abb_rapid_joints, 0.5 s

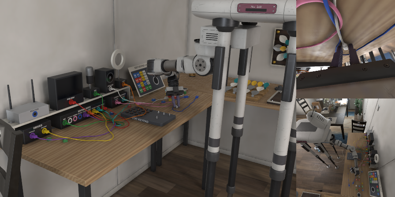R joints 9 79 104 70 -106 -102 144, 573 -334 16, -42 41 -81, -70 -71 0, 18. Torso joints 659. Base. Camera -344 1354 665, 53 -79 -30, -83 -56 1
MoveAbsJ [9.1,79.4,104.4,70.5,-105.8,-101.8,143.8], vmax, fine, tool0;
g_MoveTo 17.7;
Set_torso [659.3];
Set_base [0.0,0.0,0.0];

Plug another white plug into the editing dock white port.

MoveAbsJ [9.9,79.2,104.2,69.0,-105.3,-101.5,144.6], vmax, fine, tool0;
g_MoveTo 0.0;
